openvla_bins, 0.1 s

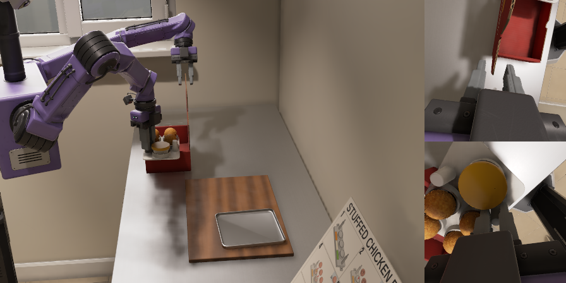R -203 9 1837, 3 92 39, -56 34 -75, 16. L -97 -219 2107, 6 99 -10, -100 6 -5, 30. Base. Camera 880, -3 -91 -41

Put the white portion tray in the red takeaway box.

128 120 147 128 128 128 28 128 128 128 128 128 128 81 128 128 128
